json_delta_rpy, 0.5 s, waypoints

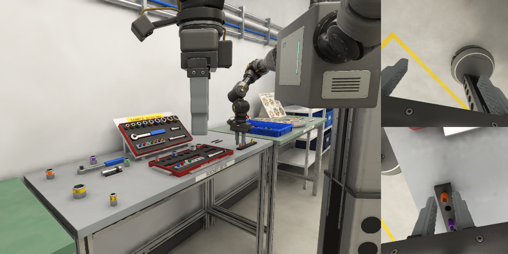R 232 -469 918, 0 0 -100, 79 -61 0, 26. L 411 469 1202, 0 0 -100, 0 -100 0, 110. Base. Camera 396 821 1255, 9 -98 -18, -100 -9 -2

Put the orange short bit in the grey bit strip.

{"right": {"position": {"x": 0.1, "y": 0.0, "z": -9.8}, "rotation": {"roll": 0.0, "pitch": -0.1, "yaw": 0.1}, "grip": 0.00}, "left": {"position": {"x": 0.3, "y": 0.2, "z": -0.2}}, "base": {"forward": 0.1, "left": 0.0, "turn_left": 0.0}}
